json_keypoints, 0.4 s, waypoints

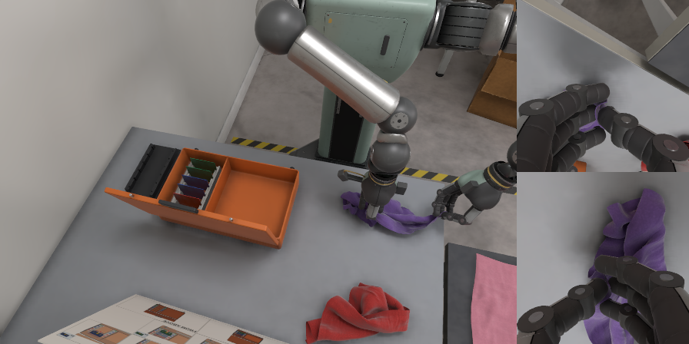R 490 111 69, 1 1 -100, -100 0 -1, 0, tips 0 -5 143, 23 2 144, 0 12 147, -23 3 144. L 463 287 73, 19 -38 -91, 88 47 -1, 0, tips 0 5 142, 23 -4 144, 0 -11 147, -23 -3 144. Base. Camera 959 25 896, -51 -23 -83, -29 95 -9
{"right": {"points": [489.6, 109.3, 189.3, 500.3, 110.9, 69.3, 480.3, 110.9, 69.2], "thumb": [0.0, -4.7, 142.6], "index": [23.0, 2.3, 144.2], "middle": [0.0, 11.9, 147.1], "ring": [-23.0, 2.8, 144.3]}, "left": {"points": [439.4, 332.0, 182.1, 471.4, 291.7, 73.2, 453.7, 282.3, 73.4], "thumb": [0.0, 4.6, 141.9], "index": [23.0, -3.7, 144.1], "middle": [0.0, -10.9, 146.8], "ring": [-23.0, -3.0, 144.1]}, "base": [0.0, 0.0, 0.000]}

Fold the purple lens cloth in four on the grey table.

{"right": {"points": [489.6, 108.9, 191.0, 500.3, 110.4, 71.1, 480.3, 110.3, 71.0], "thumb": [0.0, 3.3, 139.6], "index": [23.0, 1.4, 144.2], "middle": [0.0, 1.2, 143.4], "ring": [-23.0, 1.7, 143.3]}, "left": {"points": [439.5, 331.9, 182.1, 471.4, 291.7, 73.2, 453.7, 282.4, 73.3], "thumb": [0.0, -0.4, 139.5], "index": [23.0, -3.6, 144.1], "middle": [0.0, -2.3, 143.7], "ring": [-23.0, -3.8, 144.1]}}
